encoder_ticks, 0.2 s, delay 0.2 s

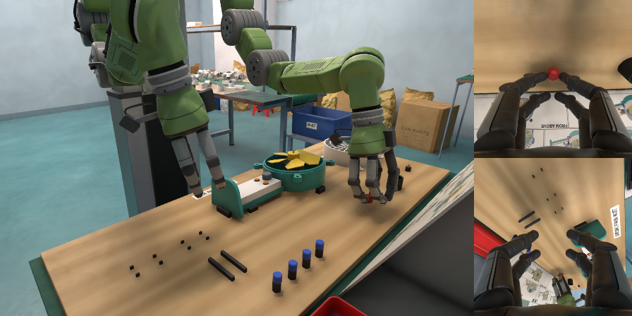R joints 12 -24 71 64 144 136 -28, 483 -219 142, 13 22 -97, -87 49 0, 43, tips 18 -30 147, 18 29 146, -18 29 146, -18 -30 146. L joints -11 18 22 59 147 99 66, 636 99 48, 28 -2 -96, 7 100 0, 17, tips 18 16 146, 18 -17 147, -18 -11 145, -18 11 145. Torso joints 761. Base. Camera 853 -475 351, -70 61 -37, 67 75 -2
2183,1777,2859,2780,3685,3592,1724,43,18,-30,147,18,29,146,-18,29,146,-18,-30,146,1924,2250,2295,2723,3725,3179,2800,17,18,16,146,18,-17,147,-18,-11,145,-18,11,145,761,0,0,2048

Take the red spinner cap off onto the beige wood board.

2183,1778,2859,2780,3685,3592,1724,44,18,-30,147,18,30,147,-18,30,147,-18,-31,147,1923,2245,2317,2734,3707,3220,2782,2,18,13,145,18,-11,145,-18,-12,145,-18,12,145,761,0,0,2048
